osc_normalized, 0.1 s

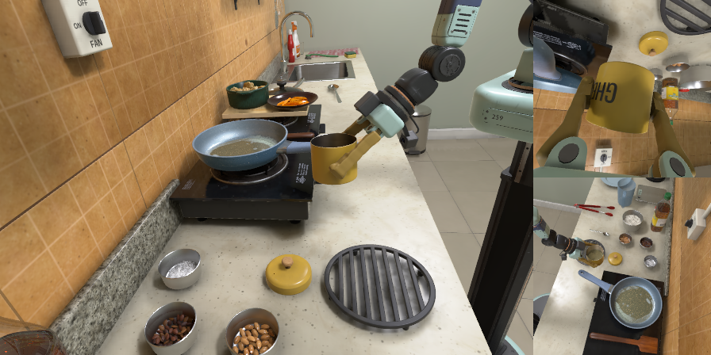R 418 -162 1041, 65 -39 -65, 58 81 9, 83. Camera 796 212 1310, -46 -74 -49, -82 57 -10

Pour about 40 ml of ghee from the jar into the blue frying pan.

[0.035, -0.122, 0.069, 0.062, -0.031, -0.071, -0.40]
